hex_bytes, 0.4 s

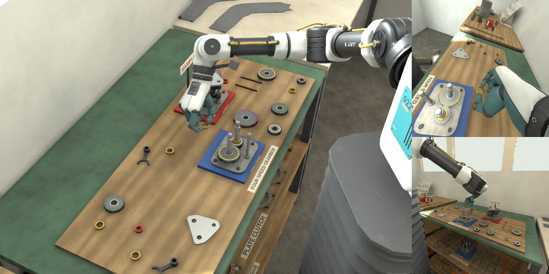R 2 948 995, 24 95 -18, -61 0 -79, 10, tips 18 30 106, 18 65 107, 6 45 64, -10 43 57, -21 42 52. Camera 1074, 0 70 71, 100 -1 0

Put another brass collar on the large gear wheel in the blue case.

AA378F84A9B88142A7FFF7FA8287EF8057E67E98008008007F47FE7F6800800800
